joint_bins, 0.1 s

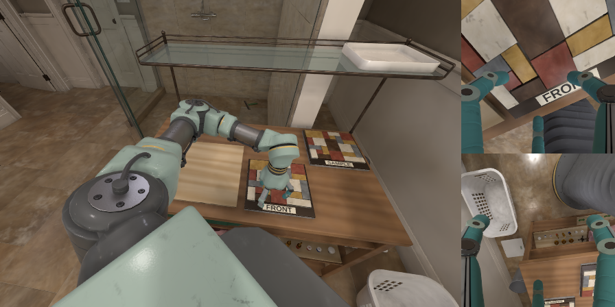R joints 90 59 -77 131 -125 124 119, 366 -264 235, 0 0 -100, 0 100 0, 142, tips 0 -82 147, 71 41 147, -71 41 147. L joints 71 47 -88 118 -140 103 -13, 417 212 56, 1 0 -100, 62 -78 1, 93, tips 0 54 147, 47 -27 147, -47 -27 147. Torso joints 327. Base. Head 47 46. Camera 80 59 623, 47 51 -72, 73 -68 0

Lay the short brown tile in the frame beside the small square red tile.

128 128 128 128 128 128 128 255 128 128 128 128 128 128 128 128 128 133 123 128 124 131 133 126 177 128 128 128 128 128 128 128 128 128 128 128 128 128 128 128
